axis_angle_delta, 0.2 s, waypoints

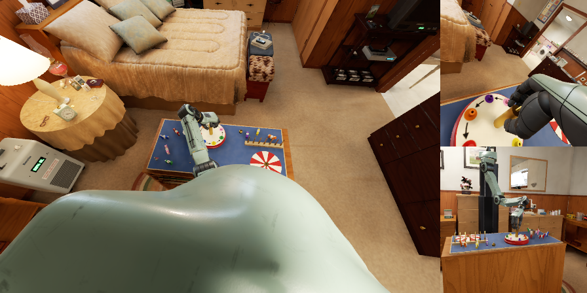R 600 296 896, 4 -4 -100, 76 -65 6, 27, tips 19 30 148, 31 76 149, 7 78 150, -14 52 68. Base. Head 21 62. Camera 69 24 1696, 45 17 -88, 37 -93 0

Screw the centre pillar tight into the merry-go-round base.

position: 0.0 0.0 -0.1; rotation: 0.00 0.00 1.00 19.0; gripper: 2.8; thumb: 0.1 0.2 0.0; index: 0.0 0.3 0.0; middle: 0.0 0.2 0.0; ring: 0.0 -0.1 0.5
base: 0.0 0.0 0.0
head: -0.1 0.0
